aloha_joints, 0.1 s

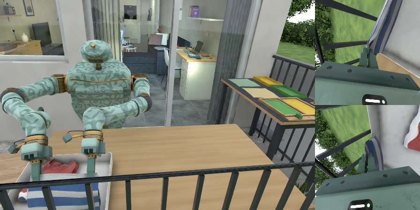R joints 114 25 -97 71 81 -59 -20, 790 -128 943, 73 16 -67, -68 0 -74, 4. L joints 107 5 -80 55 70 -80 -13, 797 43 957, 74 0 -67, -67 1 -74, 5. Torso joints 176. Base. Camera 1296 179 1461, -89 14 -43, 13 99 4
[1.869, 0.094, -1.403, 0.966, 1.223, -1.395, -0.230, 0.04, 1.987, 0.433, -1.690, 1.239, 1.413, -1.030, -0.356, 0.04, 0.176, 0.000, 0.000, 0.000]

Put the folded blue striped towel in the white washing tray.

[1.846, 0.083, -1.411, 0.938, 1.193, -1.358, -0.243, 0.03, 1.966, 0.423, -1.702, 1.217, 1.390, -0.997, -0.363, 0.02, 0.176, 0.000, 0.000, 0.000]
